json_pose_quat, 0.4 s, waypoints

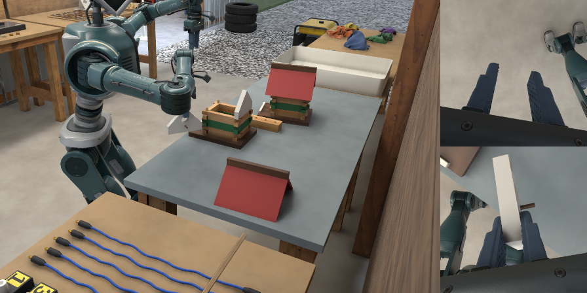R 334 -90 144, 1 0 -100, 37 -93 0, 17. L 368 376 282, -1 0 -100, -50 -87 0, 35. Base. Camera 364 -1481 736, 7 88 -47, 100 -6 4
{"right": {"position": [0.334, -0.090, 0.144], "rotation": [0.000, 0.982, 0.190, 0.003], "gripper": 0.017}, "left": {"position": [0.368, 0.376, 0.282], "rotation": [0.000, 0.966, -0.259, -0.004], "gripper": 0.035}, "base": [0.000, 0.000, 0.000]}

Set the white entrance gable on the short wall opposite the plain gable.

{"right": {"position": [0.369, -0.048, 0.191], "rotation": [0.001, 0.978, -0.207, 0.004], "gripper": 0.000}}
